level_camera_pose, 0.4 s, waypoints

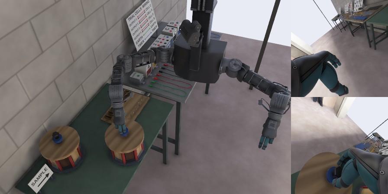R -201 1190 950, -1 99 12, 4 12 -99, 46, tips 15 16 124, 24 77 125, 6 78 126, -10 40 66. L 537 1151 794, 3 100 2, 43 -3 90, 71, tips 15 -4 124, 24 -90 125, 6 -89 125, -10 -41 66. Base. Camera 1434, -4 71 70, 100 6 0
R450798487499599512504512401046t500500500i500500500m500500500r500500500 L634788449503600502543497590071t500500500i500500500m500500500r500500500 B500500500

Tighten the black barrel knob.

R449798487499599512507512401040t500505500i500495500m500495500 L634788449503600502543497590070m499500500r500500499
